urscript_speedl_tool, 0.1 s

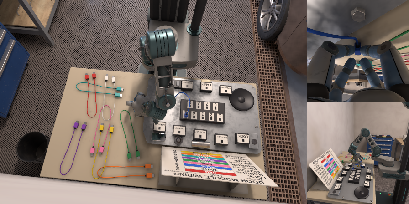R -84 1041 416, -40 80 45, -91 -41 -7, 22, tips 0 -21 158, 20 0 157, 0 19 157, -19 0 157. Base. Camera 1074, 1 93 38, 100 -1 0

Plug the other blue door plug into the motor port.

speedl(in_tool([0.007, -0.007, 0.005, 0.00, 0.00, 0.00]), a=5)
rq_move(251)
set_thumb([0.000, 0.075, -0.041])
set_index([-0.118, 0.000, -0.069])
set_middle([0.000, -0.115, -0.062])
set_ring([0.109, 0.000, -0.062])
set_base([0.000, 0.000, 0.00])
